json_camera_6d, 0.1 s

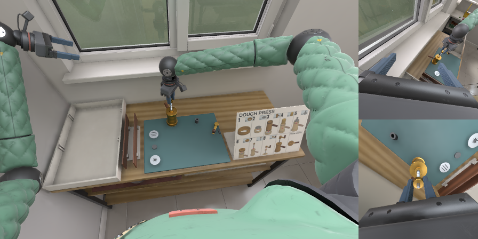R -45 -105 867, 0 60 80, -46 71 -53, 26. L -448 -292 673, 72 -7 69, 54 69 -48, 110. Camera 851, 0 -60 -80
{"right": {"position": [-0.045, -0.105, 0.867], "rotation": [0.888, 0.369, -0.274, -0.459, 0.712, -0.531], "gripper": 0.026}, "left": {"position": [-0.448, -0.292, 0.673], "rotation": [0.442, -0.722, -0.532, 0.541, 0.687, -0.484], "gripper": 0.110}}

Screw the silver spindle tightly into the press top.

{"right": {"position": [-0.046, -0.104, 0.869], "rotation": [0.652, 0.608, -0.454, -0.759, 0.521, -0.391], "gripper": 0.001}, "left": {"position": [-0.448, -0.292, 0.673], "rotation": [0.441, -0.723, -0.531, 0.541, 0.687, -0.485], "gripper": 0.110}}
